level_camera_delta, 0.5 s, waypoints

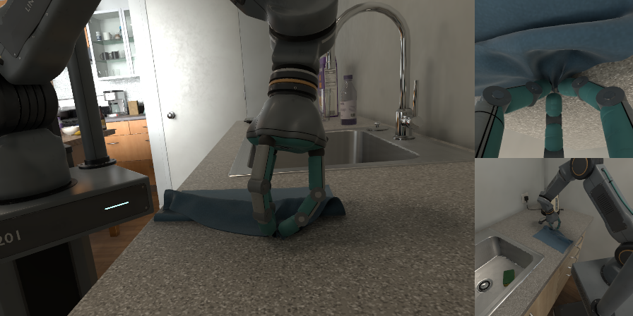R 29 155 345, -24 93 -29, 37 -19 -91, 8, tips 0 -12 146, 12 7 146, -9 5 147. Camera 1083, -2 21 98, 100 9 0

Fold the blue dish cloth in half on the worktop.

R500503505500500500492t500507500i493495501m508496499
